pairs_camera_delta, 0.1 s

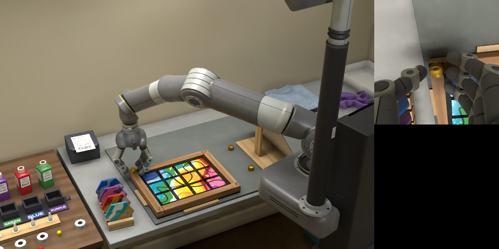R -205 162 2210, 1 85 53, 96 -16 25, 32, tips 0 -29 176, 30 25 178, 0 27 178, -30 25 178. Base. Camera 1363, -1 -85 -52

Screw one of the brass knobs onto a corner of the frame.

position x=+0 y=+0 z=+0 rotation rx=-0.2 ry=-23.4 rz=-14.4 grip=-1 thumb thumb_x=+0 thumb_y=+0 thumb_z=+0 index index_x=+0 index_y=+1 index_z=+0 middle middle_x=+0 middle_y=+0 middle_z=+0 ring ring_x=+0 ring_y=+0 ring_z=+0 | base forward=+0 left=+0 turn_left=+0.0
